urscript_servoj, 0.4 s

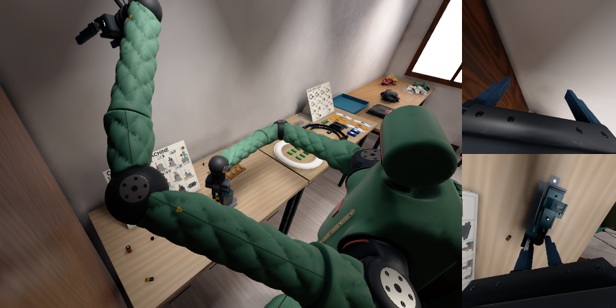R joints 73 40 -83 118 -104 93 -24, 651 -83 117, 0 -1 -100, -98 -20 0, 24. L joints 109 18 -67 71 42 -90 37, 1008 76 789, 87 18 -47, 7 -97 -24, 110. Torso joints 748. Base. Camera 297 570 950, 33 -73 -60, -89 -46 6
servoj([1.2827, 0.6927, -1.4479, 2.0616, -1.8073, 1.6233, -0.4263]) # right
rq_move(200) # right
servoj([1.8972, 0.3176, -1.1647, 1.2344, 0.7362, -1.5658, 0.6472]) # left
rq_move(0) # left
set_torso([0.748])
set_base([0.000, 0.000, 0.0000])

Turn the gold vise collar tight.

servoj([1.3275, 0.7051, -1.5024, 2.0705, -1.7842, 1.5838, -1.1543]) # right
rq_move(221) # right
servoj([1.8963, 0.3178, -1.1650, 1.2351, 0.7359, -1.5654, 0.6479]) # left
set_torso([0.749])
set_base([0.000, 0.000, 0.0002])
